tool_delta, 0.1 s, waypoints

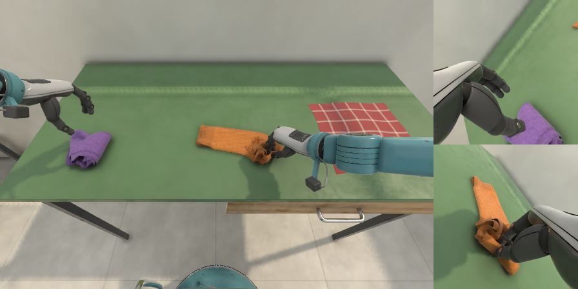R 163 465 305, -13 97 18, -57 -22 79, 0, tips 15 42 125, 20 57 126, 3 53 126. L -344 353 331, 0 100 0, -25 0 -97, 55, tips 15 -12 125, 21 -82 125, 4 -82 125. Base. Head 0 54. Camera 1286, 0 81 58, 100 0 0

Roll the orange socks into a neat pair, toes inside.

R480452484501500500501t503529487i500480492m501488495 L500500499500500500501t500500499i500499500m500500500 B500500500 E498500
